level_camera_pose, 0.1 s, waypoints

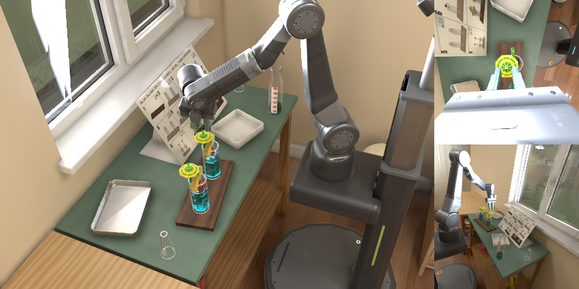R -110 983 1177, 5 98 21, 97 0 -25, 24. Base. Camera 1220, -4 67 74, 100 6 0
R472746544505598521597500475024 B500500500

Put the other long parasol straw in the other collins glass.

R479738543506598520597499475052 B500499500
